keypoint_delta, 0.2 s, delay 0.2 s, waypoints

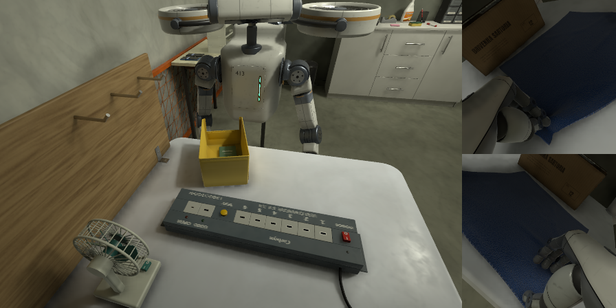R -78 897 661, 15 98 -12, -2 -12 -99, 42, tips 15 18 124, 21 75 125, 4 75 125, -12 76 121, -27 78 109. L 168 890 547, -20 98 3, 62 10 78, 0, tips 12 -50 122, 21 -46 124, 1 -53 126, -13 -47 122, -27 -49 110. Camera 1259, -2 62 78, 100 3 0

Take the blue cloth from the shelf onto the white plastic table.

R500503500t500500500i500500500m500500500r500500500l500500500 L501501500498499500498499500t508470483i497517492m503512493l500499500
